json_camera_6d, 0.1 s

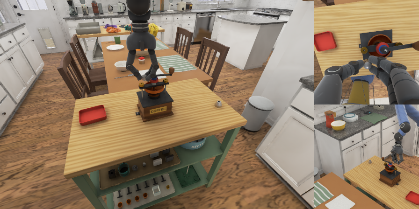R -59 -127 628, 0 79 62, 99 -10 12, 12, tips 0 -18 176, 15 14 176, -15 17 177. Base. Head -3 38. Camera 526, 0 -79 -62
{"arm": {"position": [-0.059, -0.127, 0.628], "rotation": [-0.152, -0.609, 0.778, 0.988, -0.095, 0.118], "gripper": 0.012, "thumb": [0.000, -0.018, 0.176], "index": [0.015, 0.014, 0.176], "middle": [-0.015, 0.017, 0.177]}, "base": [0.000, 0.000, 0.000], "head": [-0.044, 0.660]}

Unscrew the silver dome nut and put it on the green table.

{"arm": {"position": [-0.075, -0.096, 0.628], "rotation": [0.213, -0.603, 0.769, 0.977, 0.123, -0.173], "gripper": 0.000, "thumb": [0.000, -0.005, 0.170], "index": [0.015, 0.006, 0.172], "middle": [-0.015, 0.004, 0.172]}, "base": [0.000, 0.000, 0.000], "head": [-0.041, 0.661]}
